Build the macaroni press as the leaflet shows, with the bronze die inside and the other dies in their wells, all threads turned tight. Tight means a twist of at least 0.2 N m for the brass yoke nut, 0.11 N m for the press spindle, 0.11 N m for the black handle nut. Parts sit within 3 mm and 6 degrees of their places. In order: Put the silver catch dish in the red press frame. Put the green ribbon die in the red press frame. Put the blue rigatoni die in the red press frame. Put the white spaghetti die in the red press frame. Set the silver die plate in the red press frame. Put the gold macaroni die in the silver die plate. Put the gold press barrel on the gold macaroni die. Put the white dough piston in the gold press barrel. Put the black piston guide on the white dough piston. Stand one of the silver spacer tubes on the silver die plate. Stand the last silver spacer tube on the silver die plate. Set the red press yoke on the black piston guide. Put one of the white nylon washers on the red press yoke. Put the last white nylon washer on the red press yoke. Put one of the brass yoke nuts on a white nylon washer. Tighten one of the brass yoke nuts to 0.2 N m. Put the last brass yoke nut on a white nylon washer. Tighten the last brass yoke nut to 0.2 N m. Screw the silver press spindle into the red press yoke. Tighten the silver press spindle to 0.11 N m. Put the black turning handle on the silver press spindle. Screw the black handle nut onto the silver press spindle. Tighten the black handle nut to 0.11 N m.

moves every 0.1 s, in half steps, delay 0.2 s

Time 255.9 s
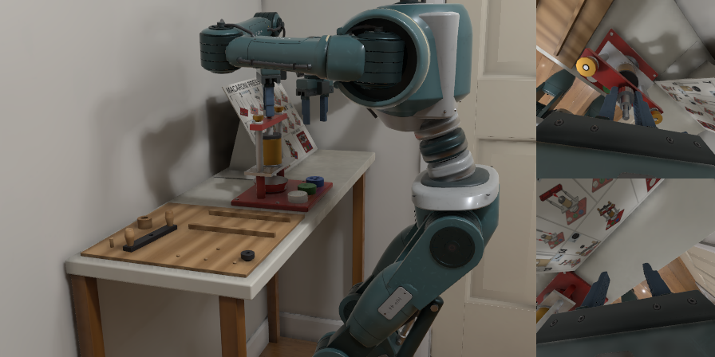C515 R533574696500600501575499566059e606514713 L499556628498600500507500600027e478511556

L501500502500610500500
L501502502500608500500
L500502500500610500500
L500500500500610500500
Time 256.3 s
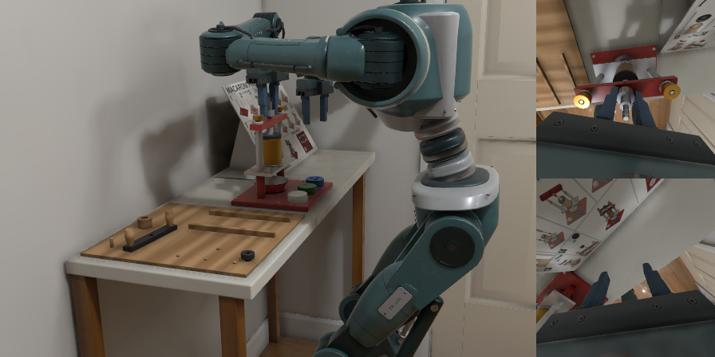C515 R533574696500600501575499566059e606514713 L499557628499600500579500562027e478512556

L500500500500600500500
L500500500500562500500
hold
hold
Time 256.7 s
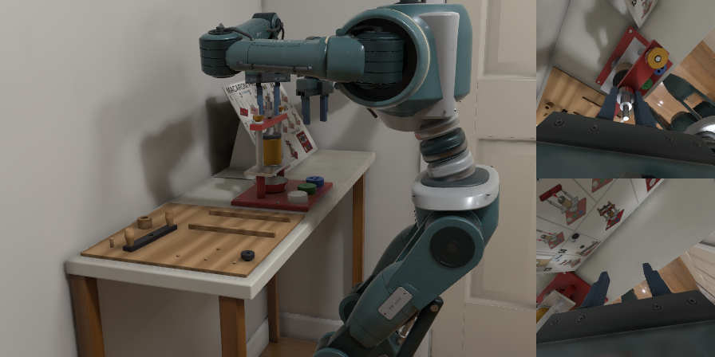C515 R533574696500600501575499566059e606514713 L499557628500600500600500490027e478513556

L500500500500500500500
L500500500500492500510
L500500500500454500500
L500500500500414500500
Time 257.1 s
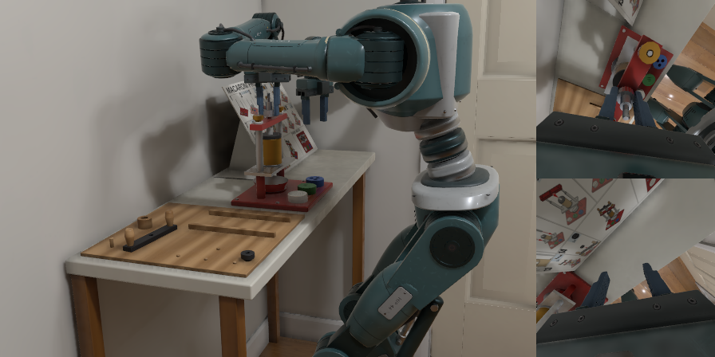C515 R533574696500600501575499566059e606514713 L499557628500600500599500487027e478513556

L500500500500396500500
L500500500500390500500
L500500500500390500500
L500500500500390500500
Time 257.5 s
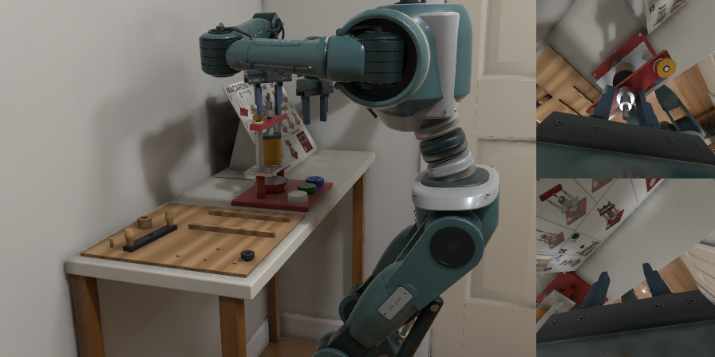C515 R533574696500600501575499566059e606514713 L499557628499600500587500549037e478512556

L500500500500392500500
L500500500500390500500
L500500500500390500500
L500500500502392499500
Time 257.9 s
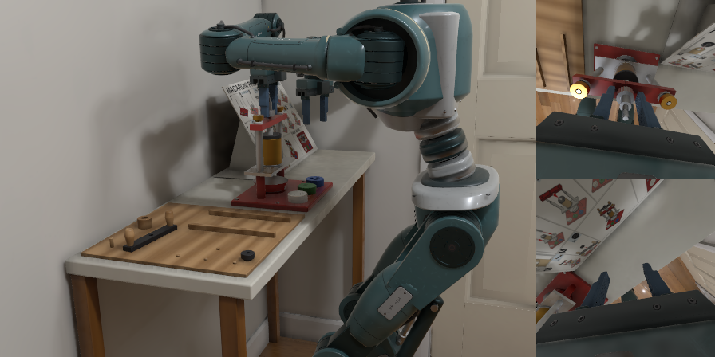C515 R533574696500600501575499566059e606514713 L499557628498600500521500598037e478511556

L500500500502392499500
L500500500500390500500
L500500500500390500500
L500500500500390500500
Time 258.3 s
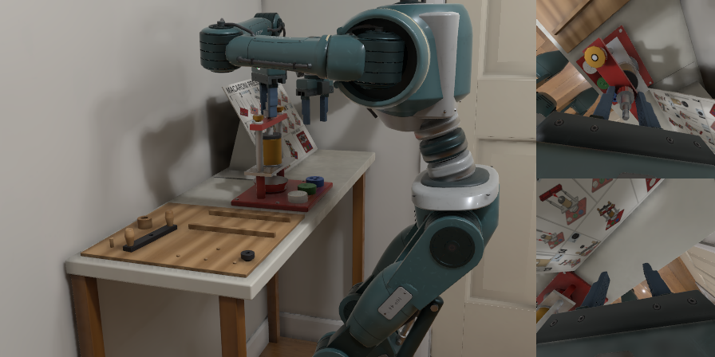C515 R533574696500600501575499566059e606514713 L499557628498600500442499581037e478510556

L500500500500390500500
L500500500500390500500
L500500500500392500500
L500500500500390500500
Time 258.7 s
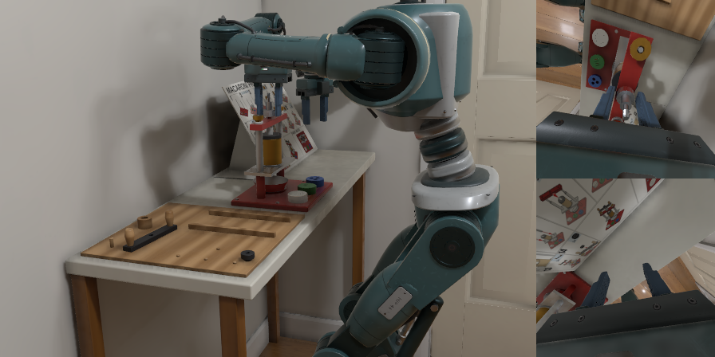C515 R533574696500600501575499566059e606514713 L499557628498600499401498511037e479508557

L500500500500392500500
L500500500500392500500
L500500500500392500500
L500500500500390500500
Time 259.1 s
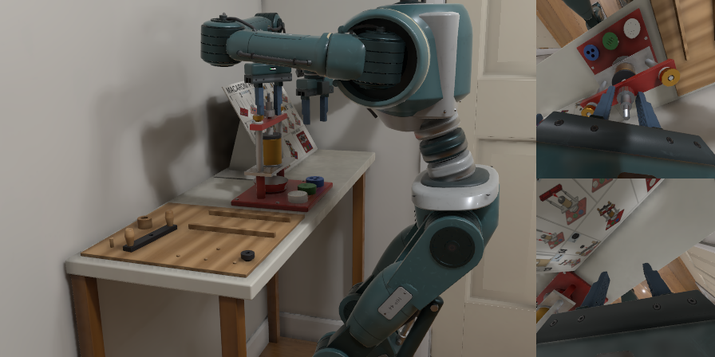C515 R533574696500600501575499566059e606514713 L499557628498600498425498434037e479507557

L500500500500390500500
L500500500500390500500
L500500500500392500500
L500500500500392500500
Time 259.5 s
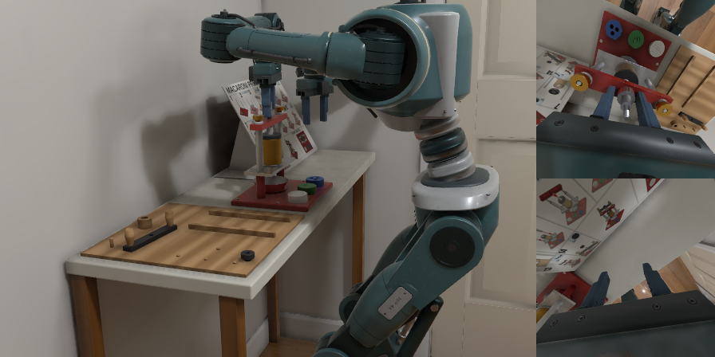C515 R533574696500600501575499566059e606514713 L499557628499600499499499400037e479505556

L502500499500392500500
L502500499500406500482
L500500500500484500500
L498500501500564500500
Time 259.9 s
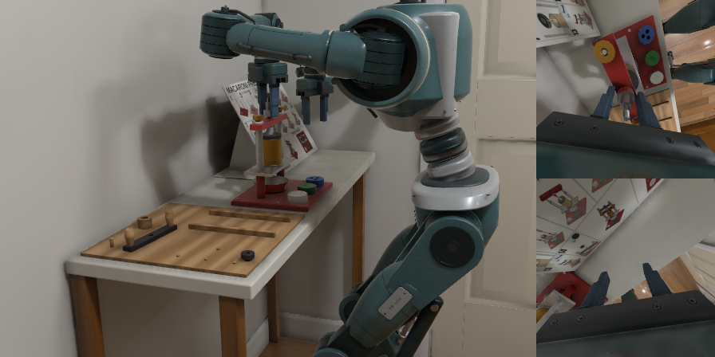C515 R533574696500600501575499566059e606514713 L499557628500600499572500431037e479503556

L500500500500602500500
L500500500500610500500
L500500500500608500500
L500500500500610500490
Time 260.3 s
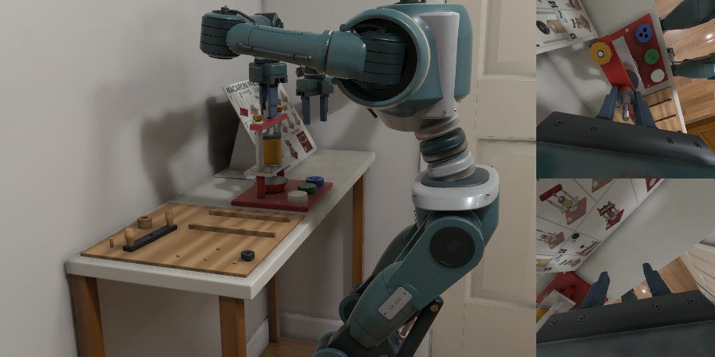C515 R533574696500600501575499566059e606514713 L499557628499600499534499406027e479505556

L500500500500608500500
L498500501500608500500
L498500501500610500500
L498500501501610502500
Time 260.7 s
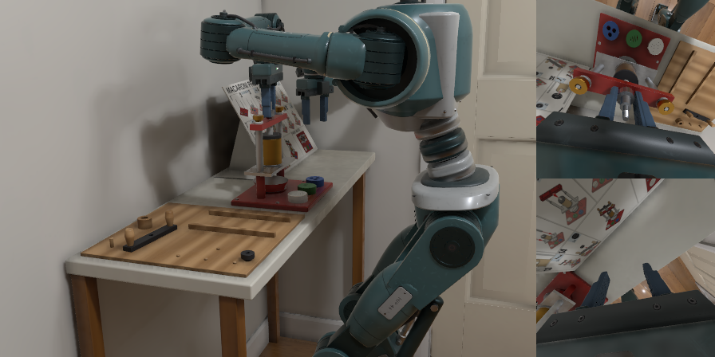C515 R533574696500600501575499566059e606514713 L499557628499600499462499407027e479506556

L498500501501608502500
L498500501500608500500
L499500503500610500500
L499500503501608502500
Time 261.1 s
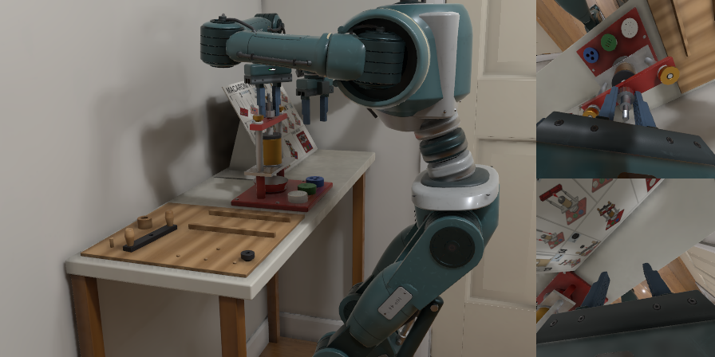C515 R533574696500600501575499566059e606514713 L499557628499600499403498476027e479509556

L501500502501608502500
L501500502501610502500
L501500502500612500500
L501500502500610500500
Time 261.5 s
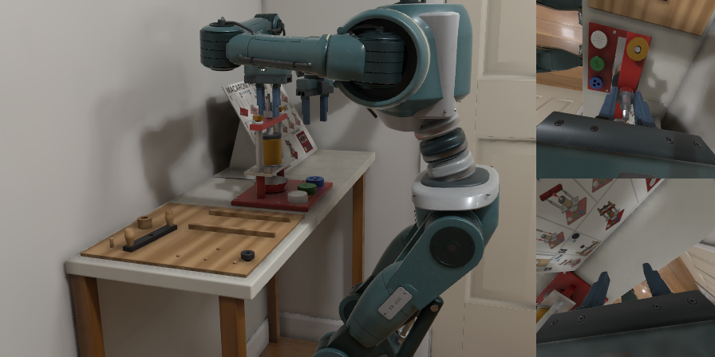C515 R533574696500600501575499566059e606514713 L499557628498600500417499556027e478510556

L501500502501610502500
L501500502500608500500
L501500502500610500500
L501500502502610499500
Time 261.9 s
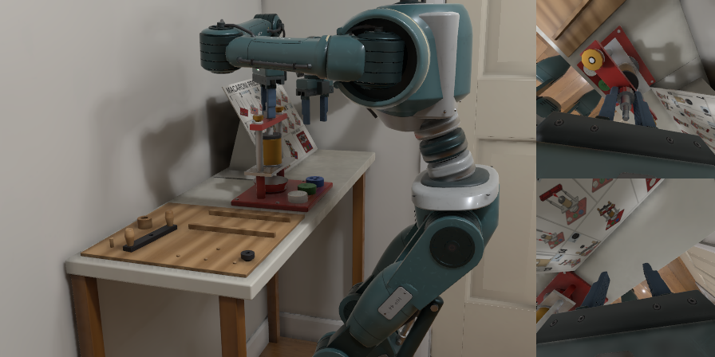C515 R533574696500600501575499566059e606514713 L499557628498600500486500599027e478511556

L501500502500610500500
L503500501500608500500
L502500499500610500500
L502500499500610500500
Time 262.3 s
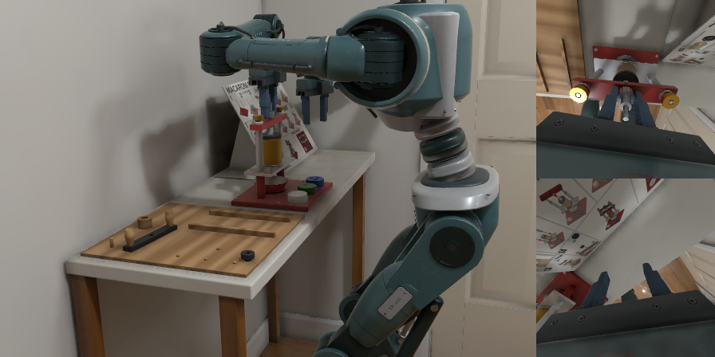C515 R533574696500600501575499566059e606514713 L499557628499600500564500577027e478512556

L502500499500608500500
L500500500500602500500
L500500500500564500500
L500500500500522500500
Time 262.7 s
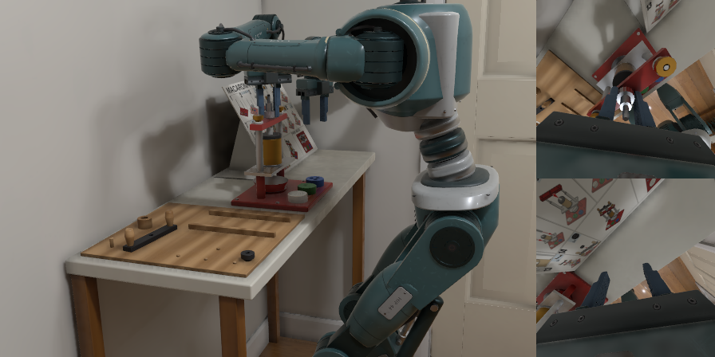C515 R533574696500600501575499566059e606514713 L499558628500600500600500505027e478513556

hold
hold
L500500500500452500510
L500500500500406500500
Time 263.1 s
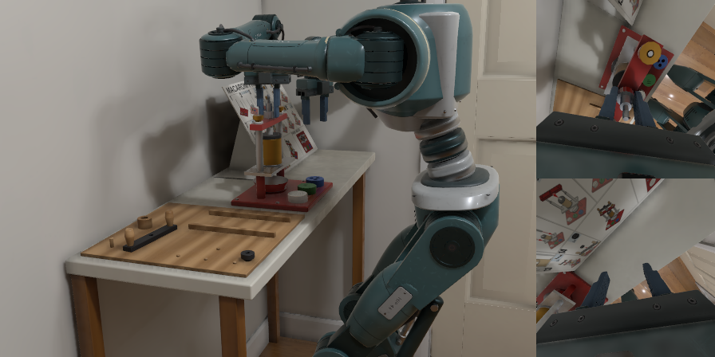C515 R533574696500600501575499566059e606514713 L499558628500600500599500486027e478513556

L500500500500394500500
L500500500500392500500
L500500500500392500500
L500500500500390500500
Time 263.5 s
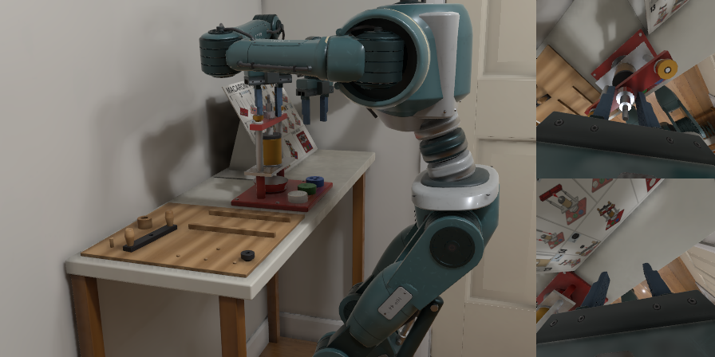C515 R533574696500600501575499566059e606514713 L499558628499600500587500550037e478512556

L500500500500390500500
L500500500500390500500
L500500500500390500500
L500500500502390499500
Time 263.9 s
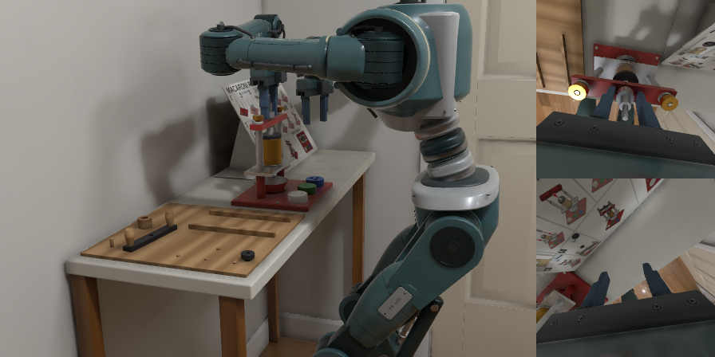C515 R533574696500600501575499566059e606514713 L499558628499600500531500595037e478512556

L500500500502390499500
L499500498500390500500
L500500500500392500500
L500500500500390500500
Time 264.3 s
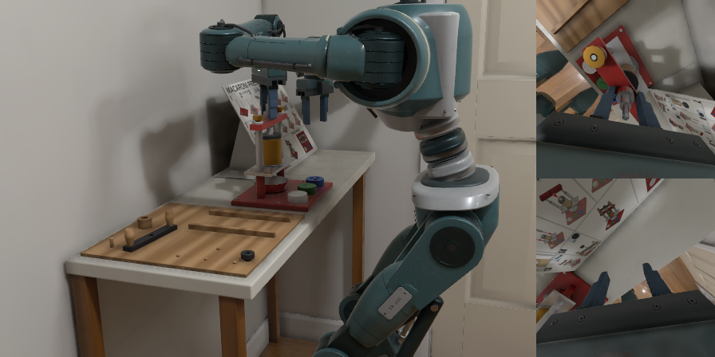C515 R533574696500600501575499566059e606514713 L499558628498600500442499581037e478510556

L500500500500392500500
L500500500500390500500
L500500500500392500500
L500500500500390500500
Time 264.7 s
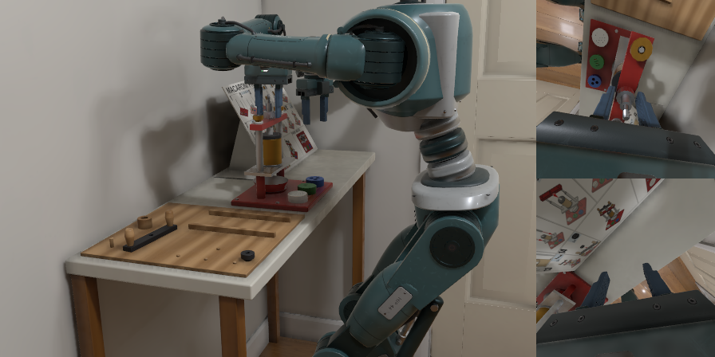C515 R533574696500600501575499566059e606514713 L499558628498600499402498521037e479509556

L500500500500390500500
L500500500500392500500
L500500500500392500500
L500500500500390500500
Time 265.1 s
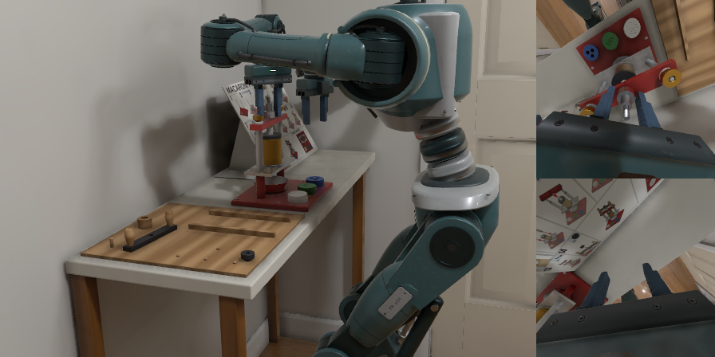C515 R533574696500600501575499566059e606514713 L499558628498600499425498434037e479507557

L500500500500390500500
L500498500500392500500
L500498500500392500500e499500498
L500500500500390500500
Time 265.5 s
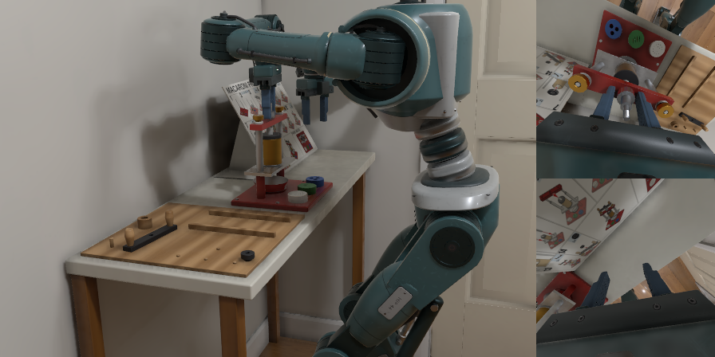C515 R533574696500600501575499566059e606514713 L499558628499600499499499400037e479506556

L500502500500390500500
L500500500500406500480
L500500500500482500500
L500500500500566500500
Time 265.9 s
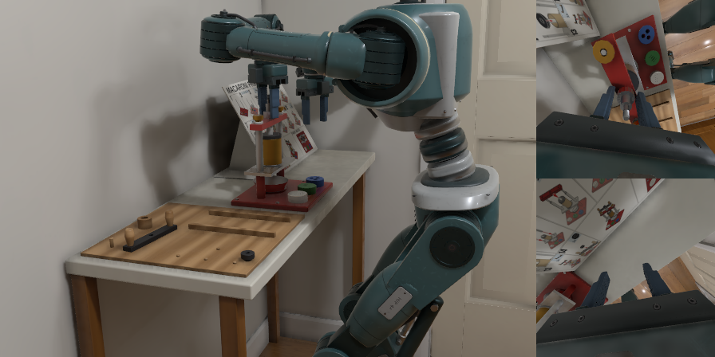C515 R533574696500600501575499566059e606514713 L499558628500600499572500431037e479505556

L500500500500602500500
L500500500500610500500
L500500500500608500500
L500500500500608500500
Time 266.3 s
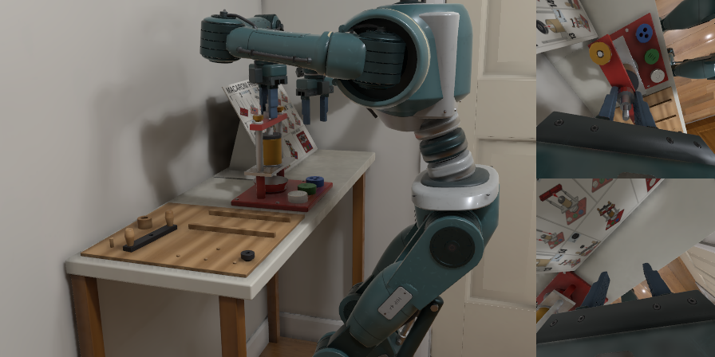C515 R533574696500600501575499566059e606514713 L499558628500600499534499406027e479507556

L500500500500608500500
L500500500500608500500
L498500501500608500500
L498500501500610500500
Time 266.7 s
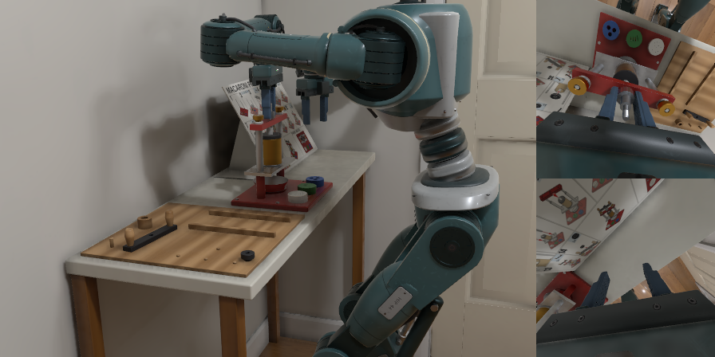C515 R533574696500600501575499566059e606514713 L499558628499600499453498412027e479508556

L498500501501610502500
L498500501501608502500
L499500503500608500500
L501500502500610500500
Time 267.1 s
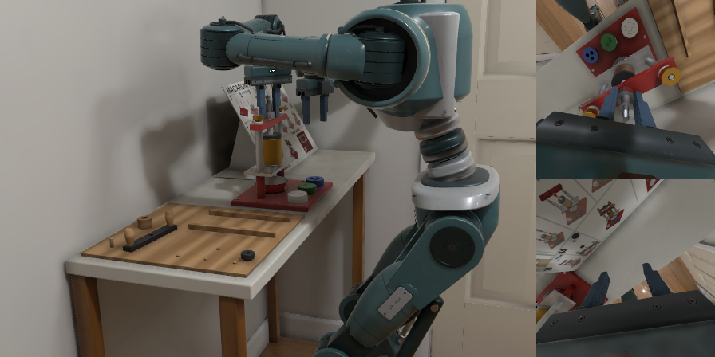C515 R533574696500600501575499566059e606514713 L499558628498600499403498475027e479510556

L501500502501610502500
L501500502500608500500
L501500502500608500500
L501500502500608500500
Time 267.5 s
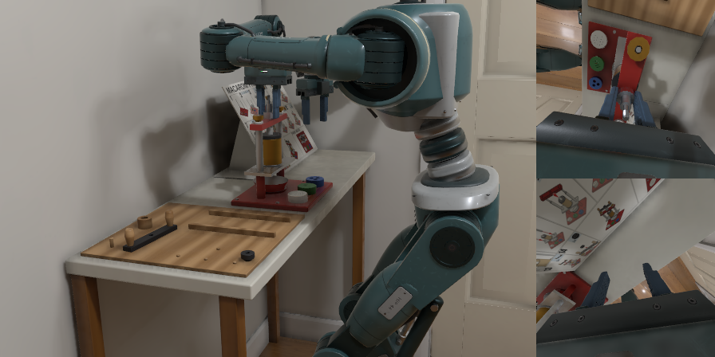C515 R533574696500600501575499566059e606514713 L499558628498600500416499555027e478511556

L501500502500610500500
L501500502500610500500
L501500502500610500500
L501500502500610500500
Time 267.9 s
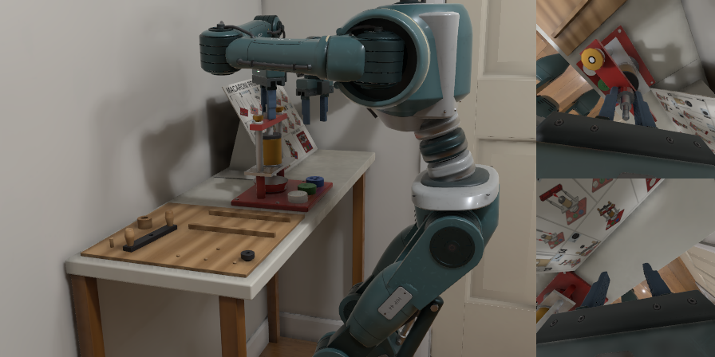C515 R533574696500600501575499566059e606514713 L499558628498600500484500599027e478512556

L501500502500610500500
L503500501502610499500
L502500499502612499500
L501500502502602499500
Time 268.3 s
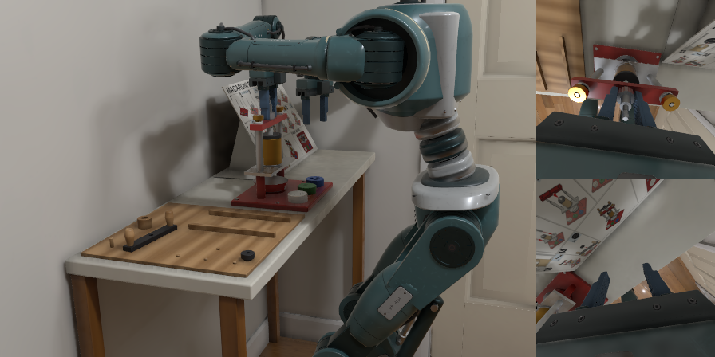C515 R533574696500600501575499566059e606514713 L499558628499600500561501579028e478513556

L501500502502564499500
L500500500502524499500
hold
hold
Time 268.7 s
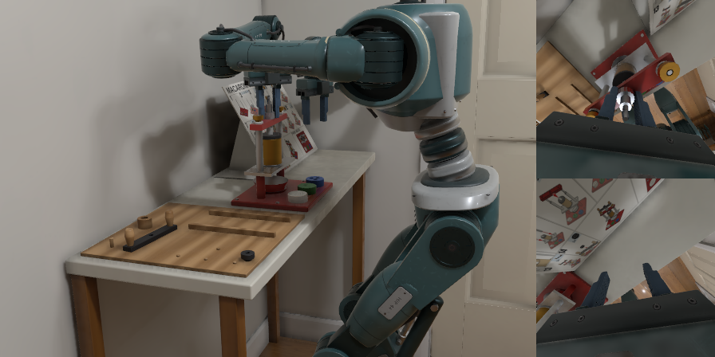C515 R533574696500600501575499566059e606514713 L499558628499600500595501531028e478513556

L502500499500534500500
L502500499500562500500
L500500500499546498500
L500500500499518498500
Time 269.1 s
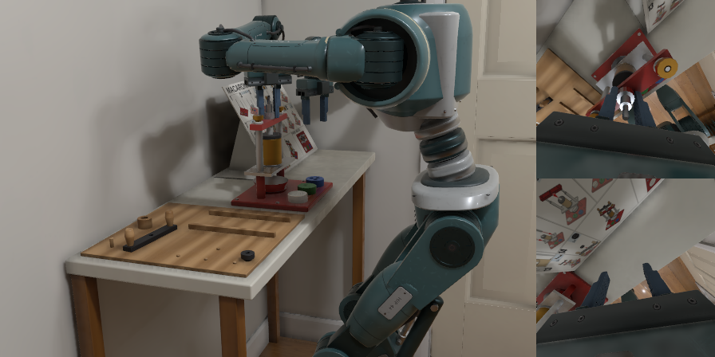C515 R533574696500600501575499566059e606514713 L499558628499600500599501515028e478513556

hold
hold
L500500500500502500512
hold
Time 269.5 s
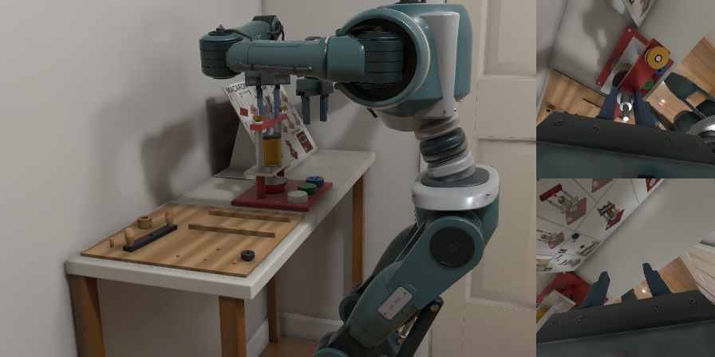C515 R533574696500600501575499566059e606514713 L499558628500600500600500501027e478513556

hold
hold
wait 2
L500500500500462500500
L500500500500426500500
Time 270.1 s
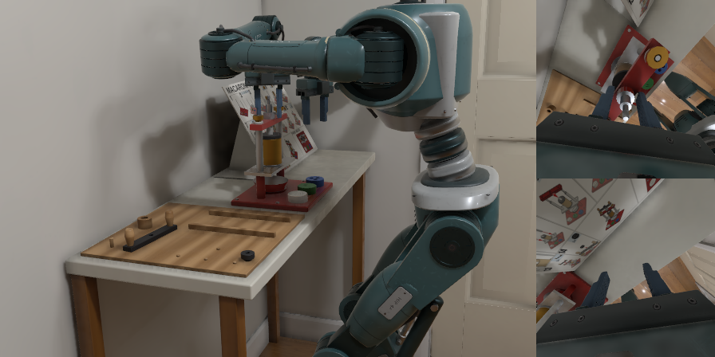C515 R533574696500600501575499566059e606514713 L499558628500600500600500500039e478513556

L500500500500416500500
L500500500500414500500
L500500500500414500500
L500500500499420498500
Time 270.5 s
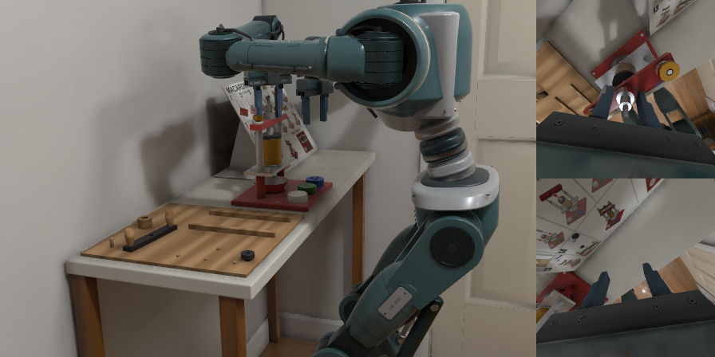C515 R533574696500600501575499566059e606514713 L499558628500600500587500550039e478513556

L500500500499450498500
hold
hold
L500500500500500500500
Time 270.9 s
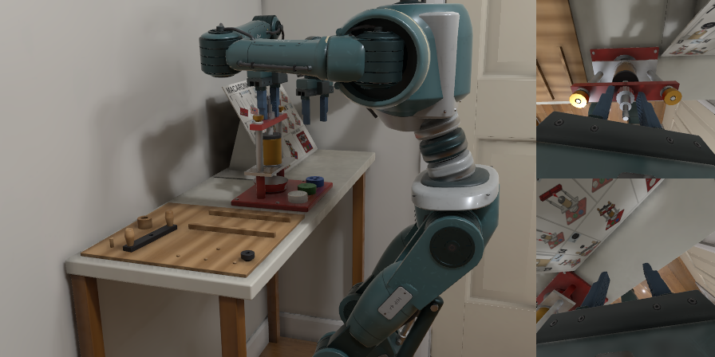C515 R533574696500600501575499566059e606514713 L499558628500600500554500584039e478513556

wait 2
L500488500
L500472500
L502450499
L502434499
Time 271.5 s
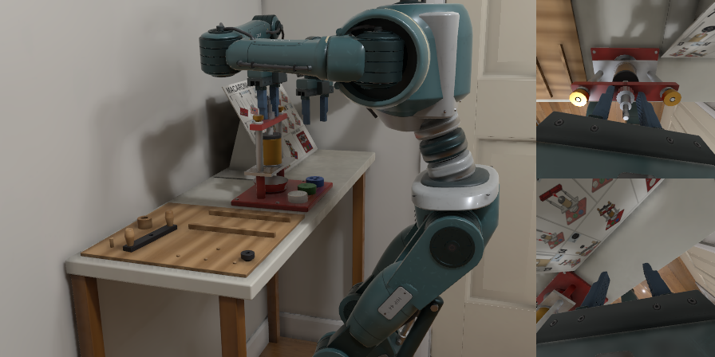C515 R533574696500600501575499566059e606514713 L499556628500600500554500584039e478511556

L499438498498498501500e508452504
L496450495500494500500e506448493
L483468478500486500500e498462473
L470482458500480500500e488488455
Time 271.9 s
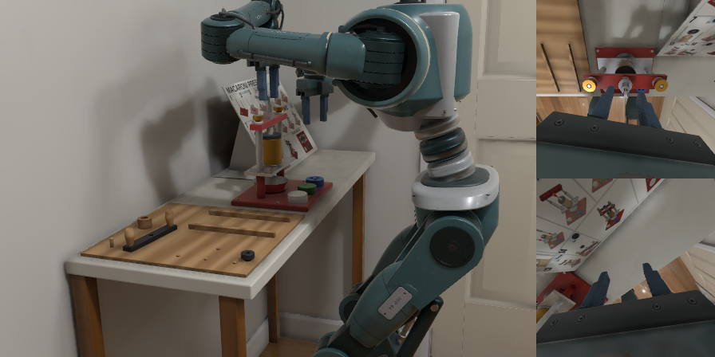C515 R533574696500600501575499566059e606514713 L499543628500600500553500585039e480501556

L457498441500472500500e481504437
L449512431500466500500e480510424
L448524428500466500500e483516421
L448530428498464501500
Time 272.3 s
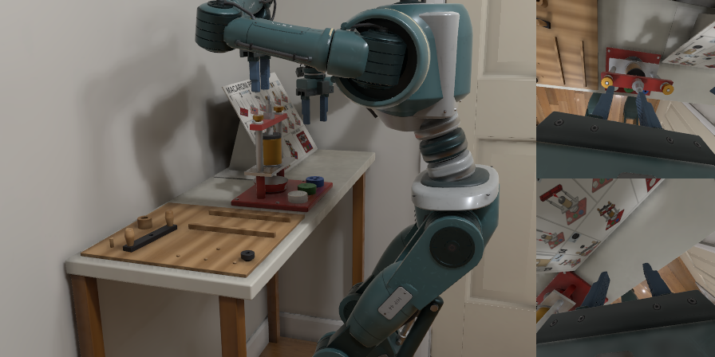C515 R533574696500600501575499566059e606515713 L492541617499600500537500593039e476501543

L449534431498464501500
L449536431500464500500
L449538431499464498500
L450542433498466501500
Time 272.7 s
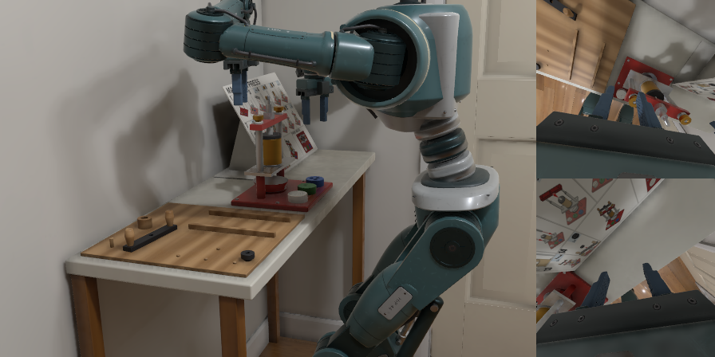C515 R533574696500600501575499566059e606515713 L480547601499600500510500599039e474505525

L451544437498466501500
L451544437500464500500
L451546437500464500500
L451548437500464500500
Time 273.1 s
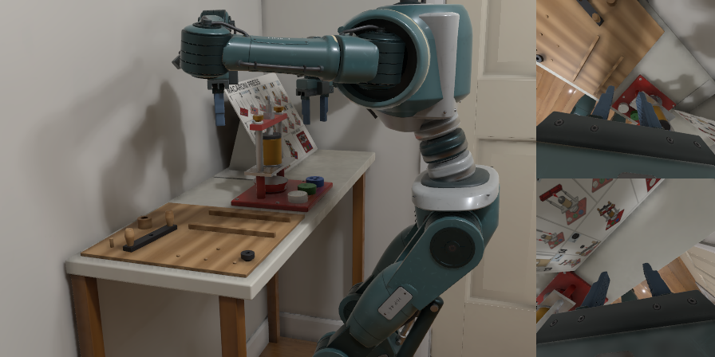C515 R533574696500600501575499566059e606515713 L469557587500600499483501599039e476511511

L452548439500466500500
L452550439498466501500e517516453
L454550440498464501500e517512460
L454554440500464500500
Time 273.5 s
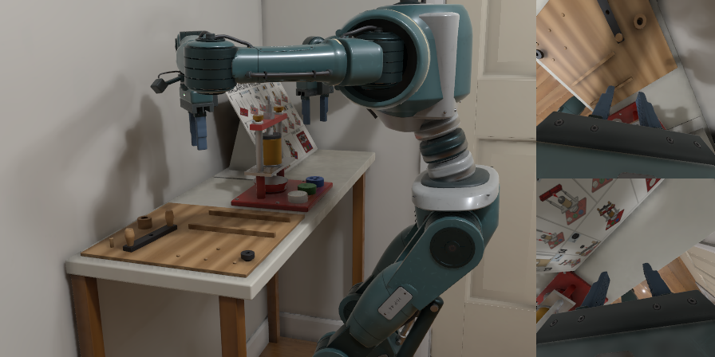C515 R533574696500600501575499566059e606514713 L459568572500600500457500590039e479516499

L452554441501464502500
L453554443499464503500
L455556442500464500500
L456558446500466500500
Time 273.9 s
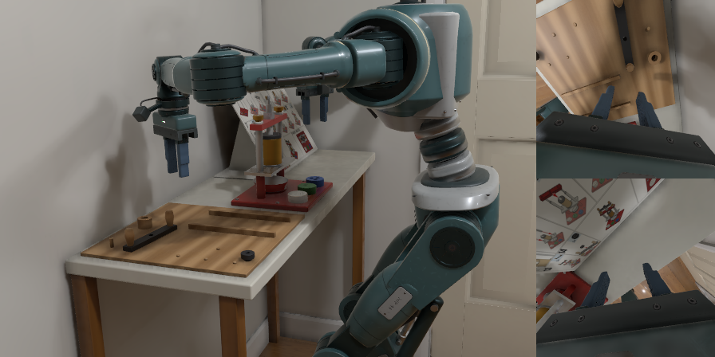C515 R533574696500600501575499566059e606514713 L448580559500600499434500575039e483520492

L461562453500468500500
L468560461501470502500
L480548475499476503500
L492530490498486501500
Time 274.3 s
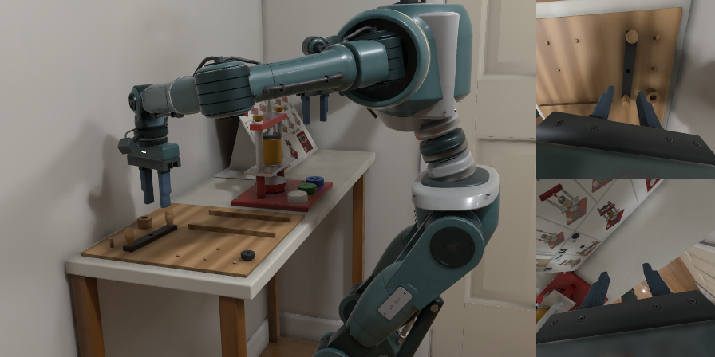C515 R533574696500600501575499566059e606514713 L439593548500600499417500555039e485525490

L497514499500494500500
L500504500
hold
hold
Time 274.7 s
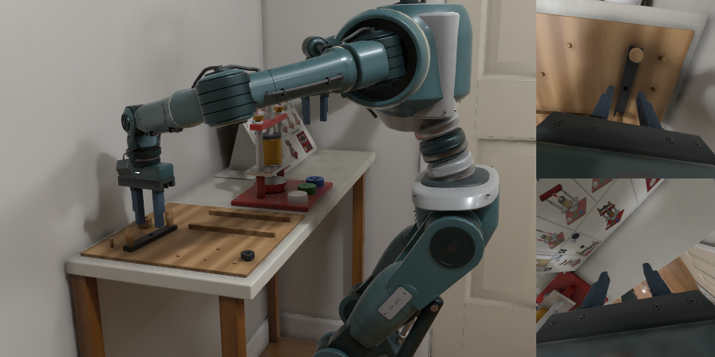C515 R533574696500600501575499566059e606514713 L437599545500600499412500547039e485527490

hold
L500506500
L500514500
L500524500
L500530500500502500500
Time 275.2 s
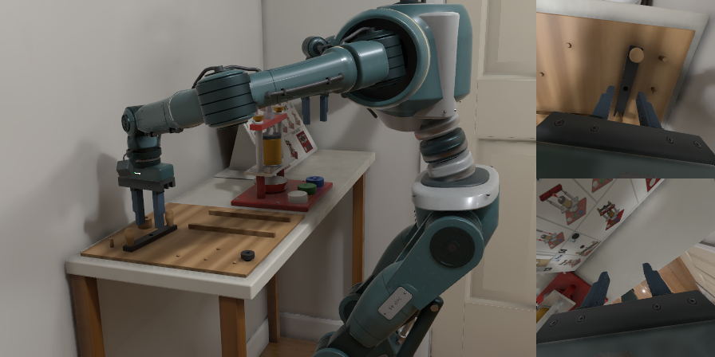C515 R533574696500600501575499566059e606514713 L438600545500600499412500547039e485527490

L500526500
L500518500
L500508500
L500502500500500500461
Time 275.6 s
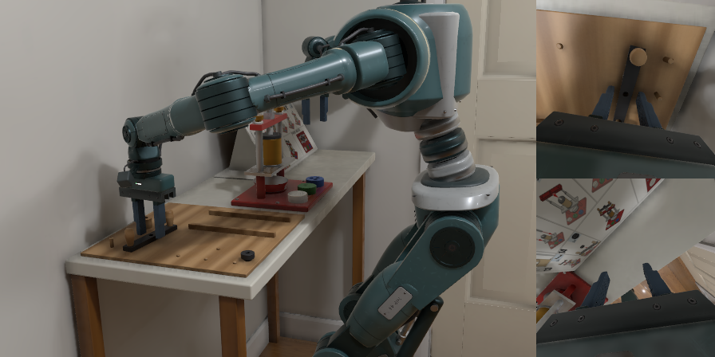C515 R533574696500600501575499566059e606514713 L438606545500600499412500548039e485530491

L500502500
hold
hold
hold
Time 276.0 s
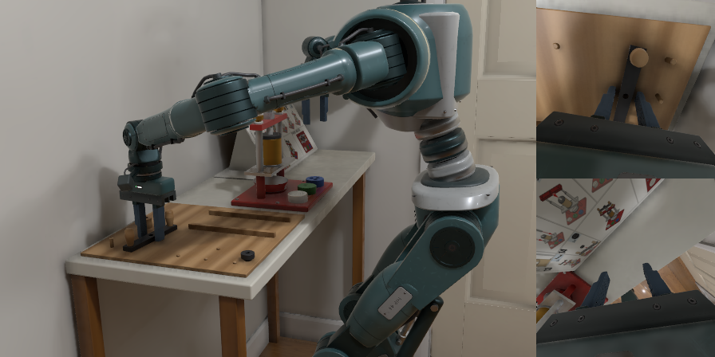C515 R533574696500600501575499566059e606514713 L438606545500600499412500548031e485530491

hold
L500490500
L503478503
L512464515500498500500
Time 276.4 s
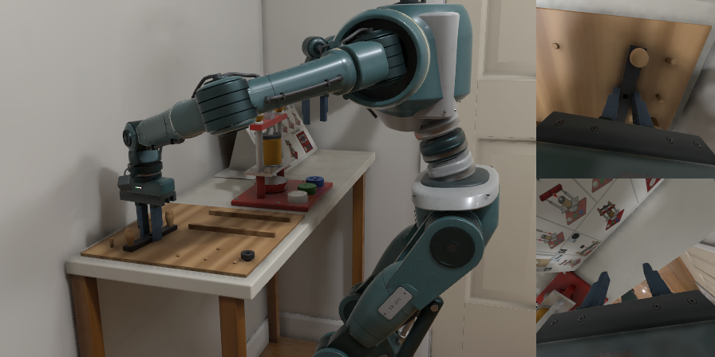C515 R533574696500600501575499566059e606514713 L438606545500600499412500548022e485529491

L521452528
L531440544500496500500e493472505
L542432557500496500500
L547430564500496500500
